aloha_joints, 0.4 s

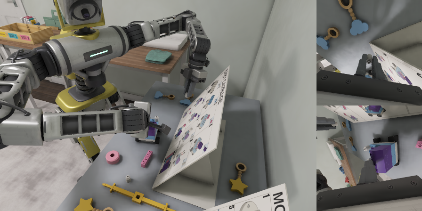R joints 94 33 -105 99 -39 58 11, 352 12 115, -43 63 -64, 37 -53 -76, 0. L joints 116 76 -118 123 -75 76 -60, 346 267 105, -2 -24 -97, 97 -24 3, 14. Torso joints 308. Base. Camera 744 -332 574, -55 57 -61, 72 70 0
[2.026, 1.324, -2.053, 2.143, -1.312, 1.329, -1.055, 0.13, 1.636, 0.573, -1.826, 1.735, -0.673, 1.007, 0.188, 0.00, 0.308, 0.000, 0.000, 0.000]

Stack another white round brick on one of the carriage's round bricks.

[1.990, 1.019, -1.975, 2.220, -1.283, 1.202, -0.683, 0.00, 1.636, 0.572, -1.827, 1.735, -0.674, 1.007, 0.189, 0.00, 0.308, 0.000, 0.000, 0.000]
